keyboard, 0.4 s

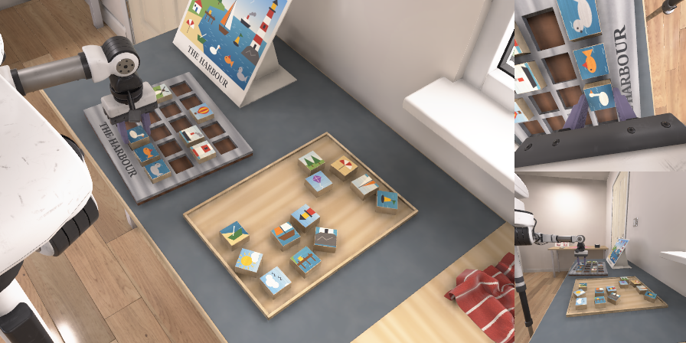R -261 937 901, 0 100 -1, -85 -1 -53, 44. Base. Camera 982, 2 76 64, 100 -3 0

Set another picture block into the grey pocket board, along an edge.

> f9 x10
